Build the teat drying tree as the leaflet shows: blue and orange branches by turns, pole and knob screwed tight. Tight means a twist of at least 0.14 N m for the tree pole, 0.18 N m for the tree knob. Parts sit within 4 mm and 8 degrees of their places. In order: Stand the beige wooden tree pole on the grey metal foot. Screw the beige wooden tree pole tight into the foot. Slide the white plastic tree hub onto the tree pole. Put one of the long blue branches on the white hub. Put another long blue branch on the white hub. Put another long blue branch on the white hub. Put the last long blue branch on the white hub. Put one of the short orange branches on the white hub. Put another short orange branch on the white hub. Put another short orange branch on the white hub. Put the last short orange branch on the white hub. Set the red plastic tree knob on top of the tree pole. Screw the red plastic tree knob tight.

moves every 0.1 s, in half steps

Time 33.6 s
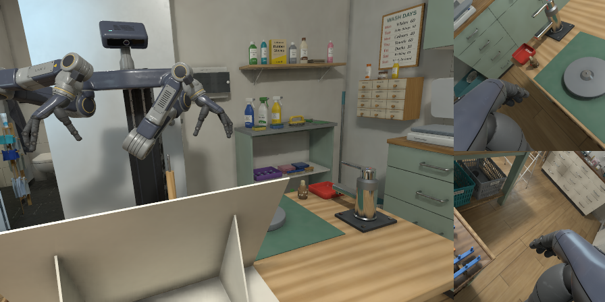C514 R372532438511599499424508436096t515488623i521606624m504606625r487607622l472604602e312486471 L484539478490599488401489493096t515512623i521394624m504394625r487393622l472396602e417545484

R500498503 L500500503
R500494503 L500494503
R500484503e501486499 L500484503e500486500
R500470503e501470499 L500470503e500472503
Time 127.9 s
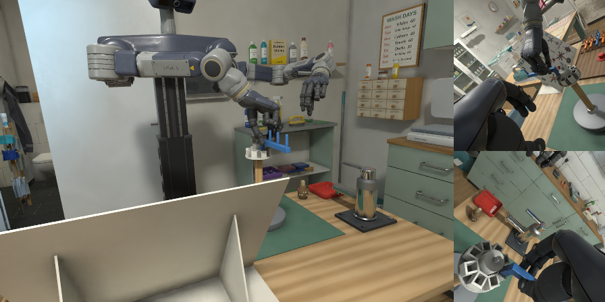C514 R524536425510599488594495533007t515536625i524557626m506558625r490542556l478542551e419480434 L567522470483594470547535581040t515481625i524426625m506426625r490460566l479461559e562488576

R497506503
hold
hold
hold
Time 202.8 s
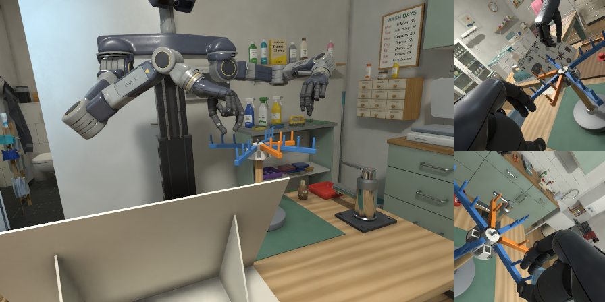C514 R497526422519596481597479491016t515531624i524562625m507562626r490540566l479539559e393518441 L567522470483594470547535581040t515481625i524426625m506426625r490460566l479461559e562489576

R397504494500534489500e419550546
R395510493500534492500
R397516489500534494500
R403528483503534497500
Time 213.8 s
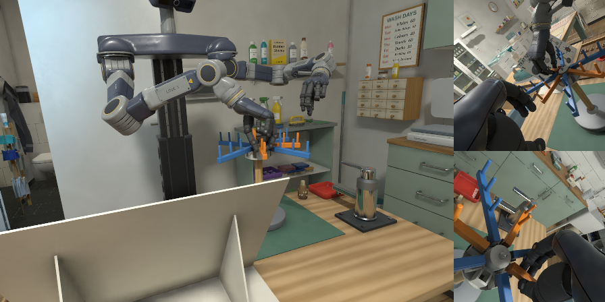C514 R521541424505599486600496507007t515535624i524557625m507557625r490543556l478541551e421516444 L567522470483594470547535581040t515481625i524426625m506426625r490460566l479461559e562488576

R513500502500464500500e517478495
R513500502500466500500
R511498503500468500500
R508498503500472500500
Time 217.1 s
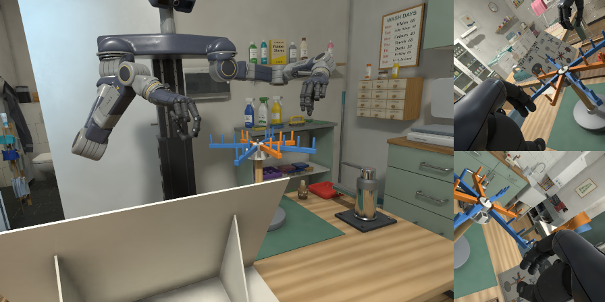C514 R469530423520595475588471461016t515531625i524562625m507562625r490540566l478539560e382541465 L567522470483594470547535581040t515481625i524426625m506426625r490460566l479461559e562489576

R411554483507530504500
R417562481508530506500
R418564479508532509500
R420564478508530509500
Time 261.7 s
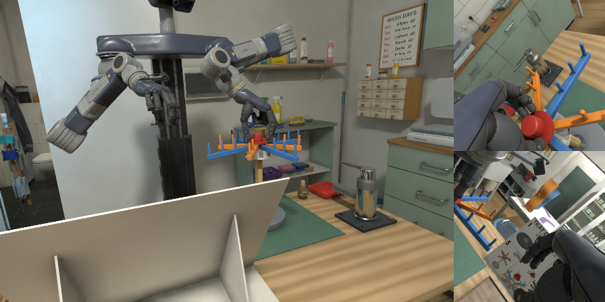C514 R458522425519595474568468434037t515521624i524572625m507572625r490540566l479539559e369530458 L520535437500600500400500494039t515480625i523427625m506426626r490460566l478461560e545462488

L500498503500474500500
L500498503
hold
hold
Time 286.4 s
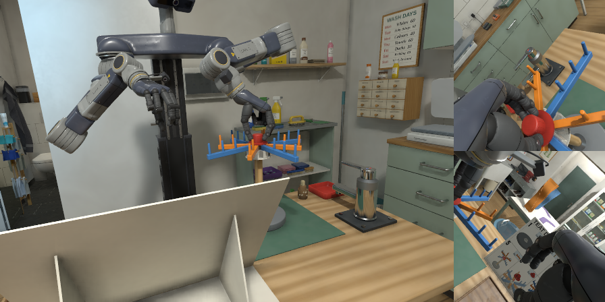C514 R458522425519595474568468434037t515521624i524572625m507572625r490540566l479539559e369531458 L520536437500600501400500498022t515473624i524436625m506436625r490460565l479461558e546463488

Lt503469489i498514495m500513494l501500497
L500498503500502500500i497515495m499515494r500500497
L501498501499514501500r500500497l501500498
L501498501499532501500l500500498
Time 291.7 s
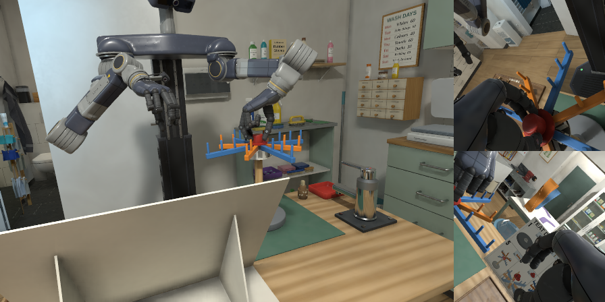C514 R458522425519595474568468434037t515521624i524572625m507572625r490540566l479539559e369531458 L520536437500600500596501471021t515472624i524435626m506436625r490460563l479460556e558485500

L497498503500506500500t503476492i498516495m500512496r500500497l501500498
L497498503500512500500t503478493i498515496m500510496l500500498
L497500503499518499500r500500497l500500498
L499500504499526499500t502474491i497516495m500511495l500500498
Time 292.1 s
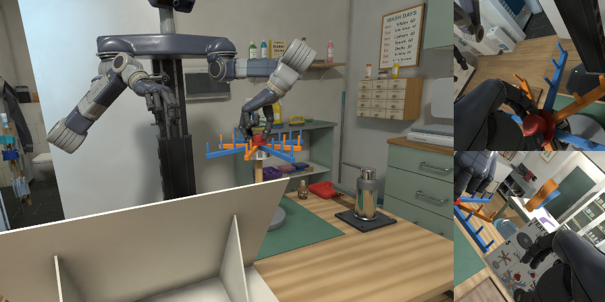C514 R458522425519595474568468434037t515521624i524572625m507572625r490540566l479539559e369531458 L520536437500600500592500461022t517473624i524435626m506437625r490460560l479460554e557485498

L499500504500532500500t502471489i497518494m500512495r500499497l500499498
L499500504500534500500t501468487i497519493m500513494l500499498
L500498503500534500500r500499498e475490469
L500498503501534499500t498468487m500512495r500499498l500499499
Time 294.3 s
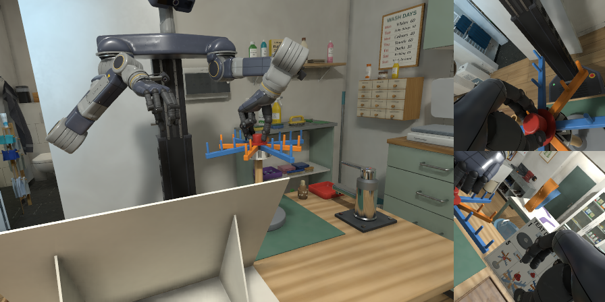C514 R458522425519595474568468434037t515521624i524572625m507572625r490540566l479539559e369531458 L520536436499600500572501431022t520472624i523434626m505438625r489457556l478458551e550484489

Lt499502500i500497500m500497500
Lt499503500i500496500m500496500
L500500503t498508500i500492500m500490500r500502502l500501502
Lt496516500i500486499m501481500r500501504l500501503
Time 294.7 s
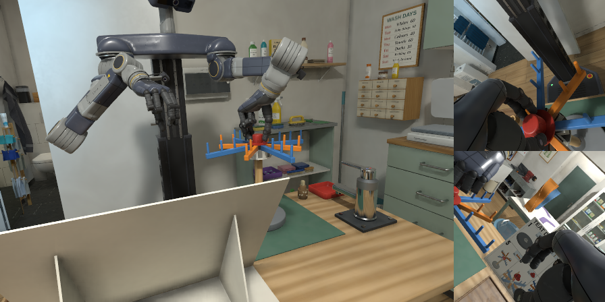C514 R458522425519595474568468434037t515521624i524572625m507572625r490540566l479539559e369531458 L520536437500600501571500430031t520477624i523429626m505433625r490457556l478458551e549483489

Lt496519500i500481499m501478500r500502507l501502506
Li500486499l501501503
Lr500500504l501502503
Lt499502500r500500502l501501503
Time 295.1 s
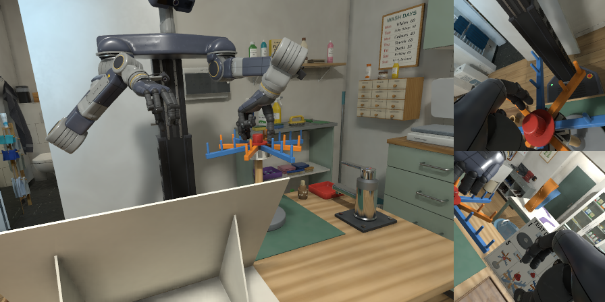C514 R458522425519595474568468434037t515521624i524572625m507572625r490540566l479539559e369531458 L520536437500600501571500430069t516495624i523411625m506411625r490459563l478460556e549483489

Lr500500502
Lr500500502
Ll500500501
L500492503r500501501
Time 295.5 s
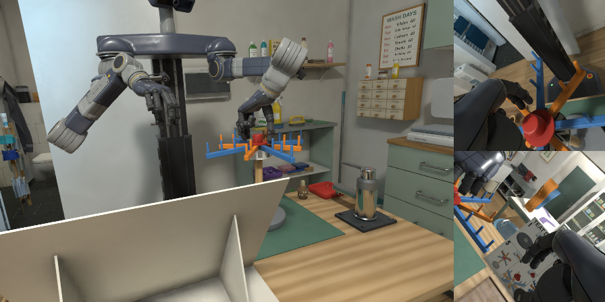C514 R458522425519595474568468434037t515521624i524572625m507572625r490540566l479539559e369531458 L520536437500600501571500430070t515496624i523410625m506411625r490459565l479461559e549483489

L500482503
L499462504496498499500
L499442504492492497500
L514430511487486496500e526446533
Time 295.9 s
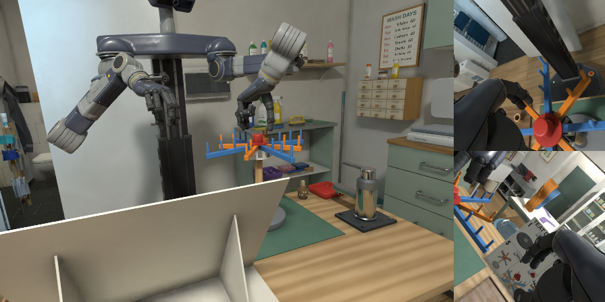C514 R458522425519595474568468434037t515521624i524572625m507572625r490540566l479539559e369531458 L520526437502600496574496433070t515496624i523410625m506411625r490460566l479461559e551480490

L538430525483480494500e542436554
L560438533482478493500e547452571
L574450539483478494500e544468577
L580458542483478494500e540478581
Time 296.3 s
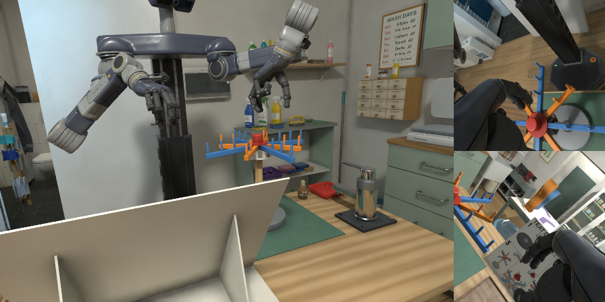C514 R458521426519595474568468434037t515521624i524572625m507572625r490540566l479539559e369531459 L534514443509598484583484447070t515496624i523410625m506411625r490460566l479461559e561469506

L579460541483480494500
L575462536485482493500
L567464535485482493500e520504558
L551472529489486494500e514508543
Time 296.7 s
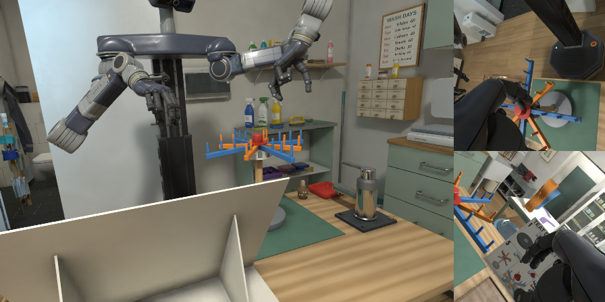C514 R458522425519595474568468434037t515521624i524572625m507572625r490540566l479539559e369531458 L551506451516595474589474462070t515496624i523410625m506411625r490460566l479461559e567467522

L532482519494490497500e507508521
L517490509e503508506
L506496503499498499500
hold
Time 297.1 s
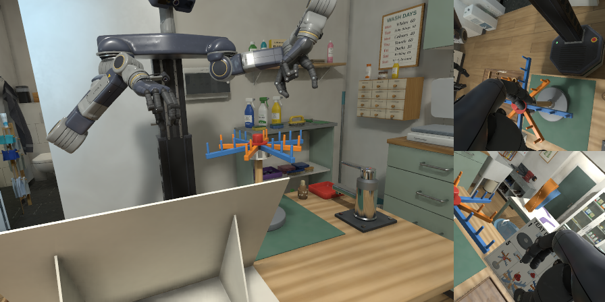C514 R458522425519595474568468434037t515521624i524572625m507572625r490540566l479539559e369531458 L554504452518594472590473465070t515496624i523410625m506411625r490460566l479461559e569468526

hold
hold
hold
hold
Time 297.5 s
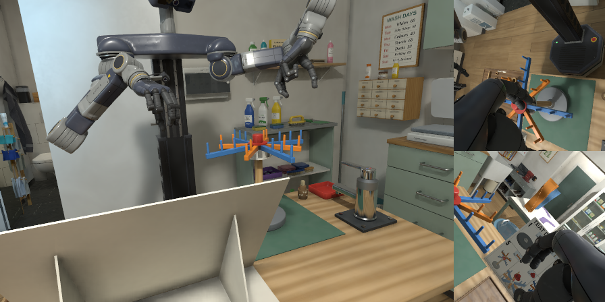C514 R458521425519595474568468434037t515521624i524572625m507572625r490540566l479539559e369531458 L554504452518594472590472465070t515496624i523410625m506411625r490460566l479461559e569468526

hold
hold
hold
hold
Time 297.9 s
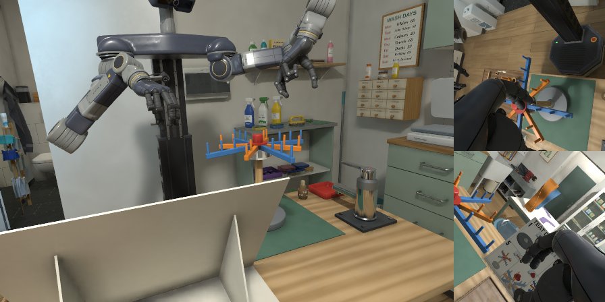C514 R458522425519595474568468434037t515521624i524572625m507572625r490540566l479539559e369531458 L554504452518594472590472465070t515496624i523410625m506411625r490460566l479461559e569468526

done
